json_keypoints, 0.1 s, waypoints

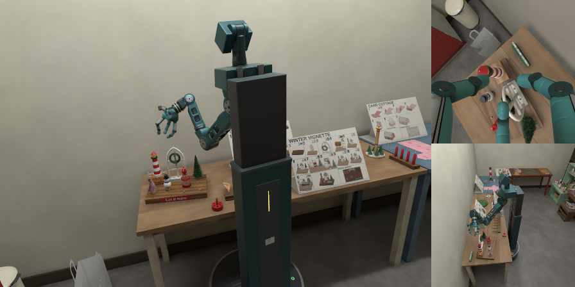R 469 308 326, 14 47 -87, 21 -88 -44, 46, tips 0 -31 153, 27 16 153, -27 16 152. Base. Camera -991 467 783, 89 -28 -36, -34 -94 -10
{"arm": {"points": [452.2, 251.5, 430.4, 462.2, 336.6, 340.1, 476.1, 278.7, 311.3], "thumb": [0.0, -31.5, 152.5], "index": [27.3, 15.8, 152.6], "middle": [-27.0, 15.6, 152.5]}, "base": [0.0, 0.0, 0.000]}

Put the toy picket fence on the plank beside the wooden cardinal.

{"arm": {"points": [450.1, 252.1, 431.0, 461.0, 337.2, 340.6, 475.2, 278.2, 311.7], "thumb": [0.0, -31.8, 152.5], "index": [27.2, 16.1, 152.5], "middle": [-27.2, 15.9, 152.4]}, "base": [19.0, -0.8, -0.088]}
